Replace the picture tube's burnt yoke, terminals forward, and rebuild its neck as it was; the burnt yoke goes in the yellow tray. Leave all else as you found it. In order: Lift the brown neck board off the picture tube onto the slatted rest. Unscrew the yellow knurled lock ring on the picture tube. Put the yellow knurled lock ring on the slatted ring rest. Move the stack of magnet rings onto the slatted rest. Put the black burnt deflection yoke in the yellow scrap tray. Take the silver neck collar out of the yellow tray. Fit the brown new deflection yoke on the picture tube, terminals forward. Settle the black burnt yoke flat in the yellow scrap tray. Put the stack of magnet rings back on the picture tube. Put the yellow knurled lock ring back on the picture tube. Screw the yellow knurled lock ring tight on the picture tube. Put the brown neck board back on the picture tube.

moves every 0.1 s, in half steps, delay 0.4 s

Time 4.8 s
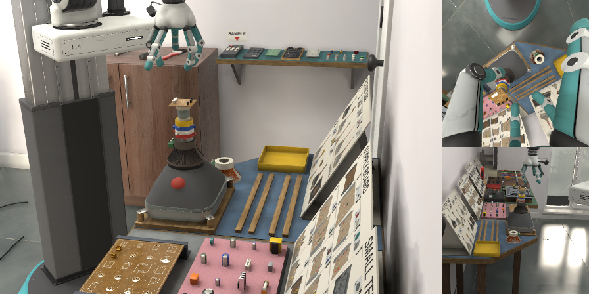C522 R470588613500600500598500479070t500457647i613463629m525535647r475535647l387463629e411465667

B518493500
B509497500
hold
hold
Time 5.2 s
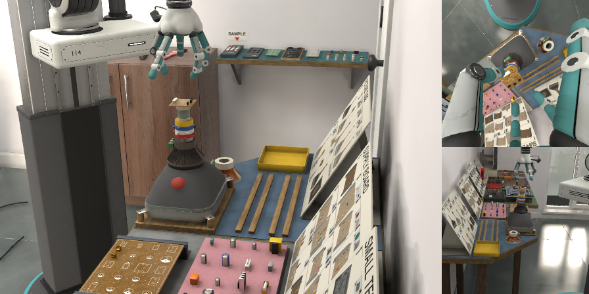C522 R475588595500600500598500479070t500457647i613463629m525535647r475535647l387463629e415465652

hold
hold
hold
hold
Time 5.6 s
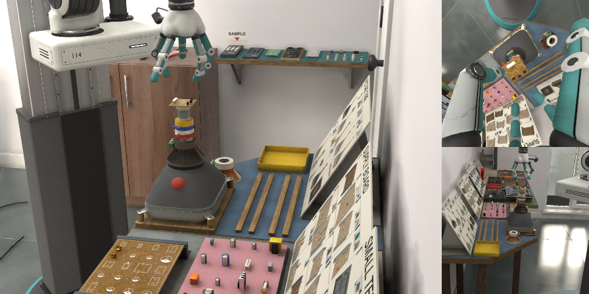C522 R475588593500600500598500479070t500457647i613463629m525535647r475535647l387463629e415465650

hold
hold
hold
hold
